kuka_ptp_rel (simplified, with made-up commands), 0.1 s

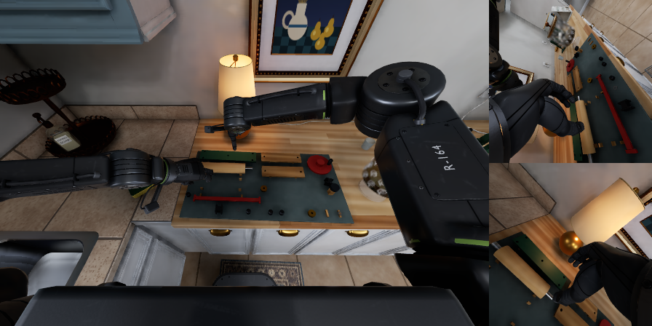R joints 102 12 -111 92 62 -64 88, 561 39 242, -1 0 -100, 100 8 -1, 59, tips 13 4 105, 18 75 105, 3 75 106, -11 76 102, -23 77 91. L joints 101 69 -118 141 52 -37 9, 397 143 230, 34 5 -94, -29 95 -6, 36, tips 13 -15 105, 20 -64 105, 5 -64 105, -9 -34 56, -18 -33 50. Torso joints 909. Base. Head 0 52. Camera 129 2 662, 61 0 -79, 0 -100 0

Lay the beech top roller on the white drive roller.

R: PTP_REL {A1 -2.67, A2 -2.74, A3 -0.86, A4 -3.81, A5 -1.39, A6 0.13, A7 1.15}
R: GRIP(58.6)
L: PTP_REL {A1 -4.11, A2 -1.87, A3 -0.43, A4 -1.57, A5 -6.39, A6 1.30, A7 1.00}
L: GRIP(37.8)
SET_torso({t1 0.9})
